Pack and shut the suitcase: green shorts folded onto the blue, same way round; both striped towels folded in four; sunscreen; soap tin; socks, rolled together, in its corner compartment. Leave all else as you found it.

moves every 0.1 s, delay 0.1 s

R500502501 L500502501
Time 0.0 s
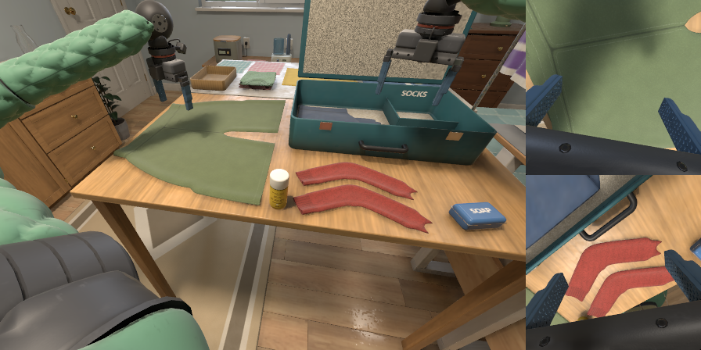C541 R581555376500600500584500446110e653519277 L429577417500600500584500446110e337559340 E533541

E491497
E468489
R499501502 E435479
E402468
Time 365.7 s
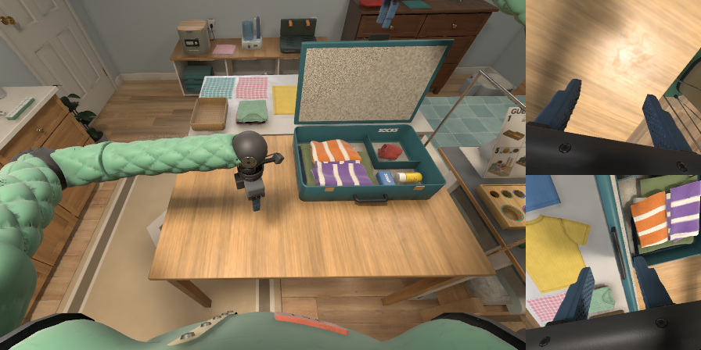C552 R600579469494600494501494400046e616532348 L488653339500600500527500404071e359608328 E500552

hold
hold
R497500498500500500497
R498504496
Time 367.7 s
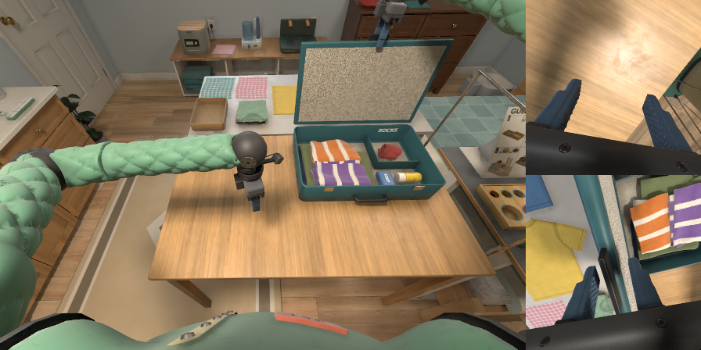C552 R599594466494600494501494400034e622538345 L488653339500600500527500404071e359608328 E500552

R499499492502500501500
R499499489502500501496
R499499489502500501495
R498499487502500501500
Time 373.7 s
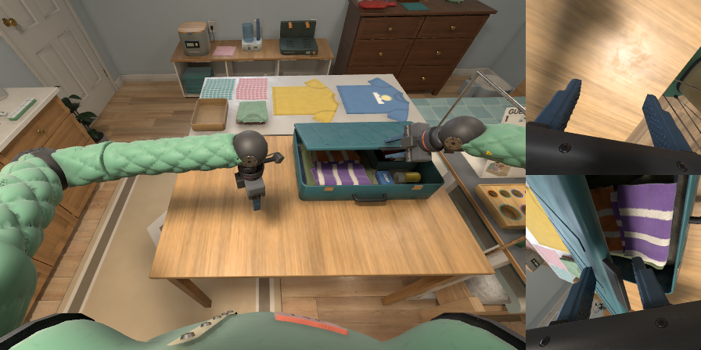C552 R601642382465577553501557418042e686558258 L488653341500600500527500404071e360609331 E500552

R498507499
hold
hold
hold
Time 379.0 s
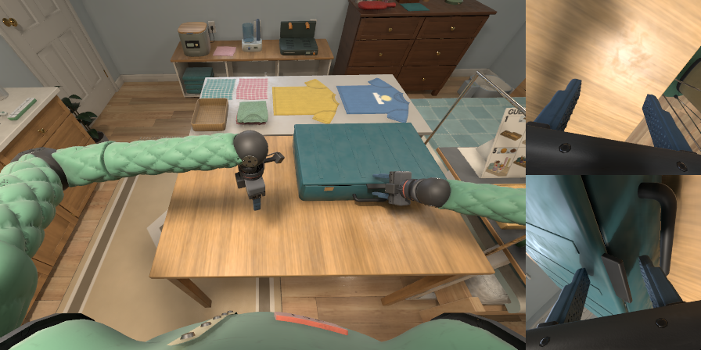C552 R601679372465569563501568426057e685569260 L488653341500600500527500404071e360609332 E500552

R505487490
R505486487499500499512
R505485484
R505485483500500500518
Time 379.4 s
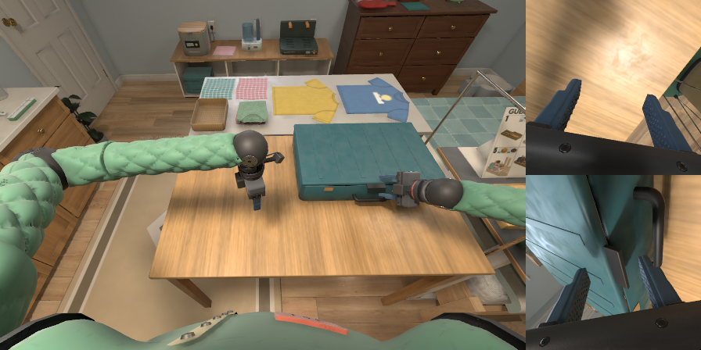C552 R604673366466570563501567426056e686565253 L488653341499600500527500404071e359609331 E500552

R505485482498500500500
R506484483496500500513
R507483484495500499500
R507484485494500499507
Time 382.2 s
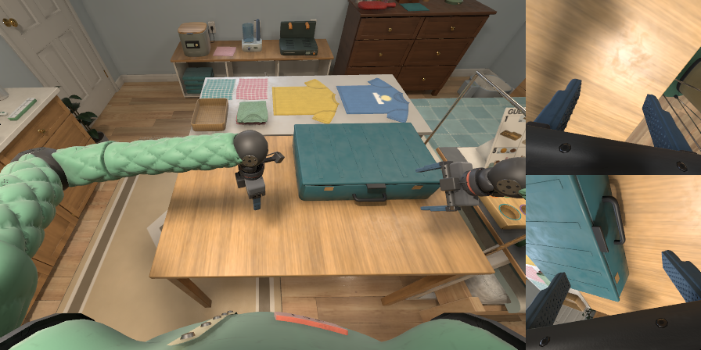C552 R616646344469584544501547412105e688548223 L488654342500600500527500404071e360609332 E500552

done
